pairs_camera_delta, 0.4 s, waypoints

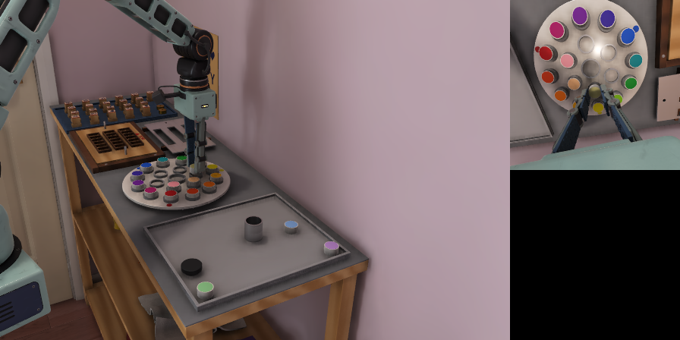R -143 -22 1203, -3 90 44, -57 -38 73, 26. Camera 568, 3 -90 -44

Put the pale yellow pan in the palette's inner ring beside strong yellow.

position x=+0 y=+4 z=+2 grip=-10
